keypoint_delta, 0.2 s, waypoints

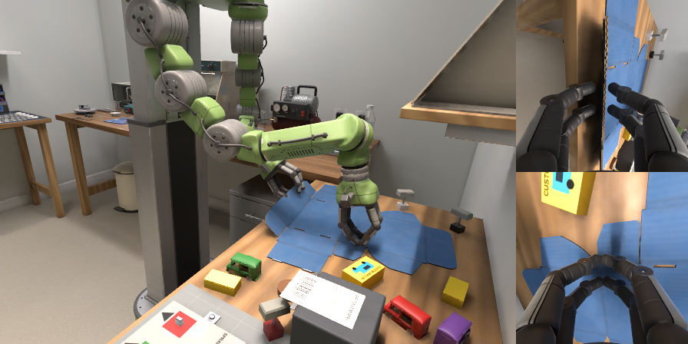R 263 390 629, 20 97 -13, -82 24 51, 0, tips 19 -8 145, 18 5 146, -18 7 146, -18 -6 145. L 135 386 886, 71 60 -37, 54 -80 -27, 16, tips 18 15 147, 18 -16 146, -18 -16 147, -18 16 146. Base. Camera 1199, 1 34 94, 100 -3 0

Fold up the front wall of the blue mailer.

R505501497493502504493501504t500501499i500497499m500496498r500502499 L509497502493511501502496497t500495500i500505500m500505500r500495500 B500500500
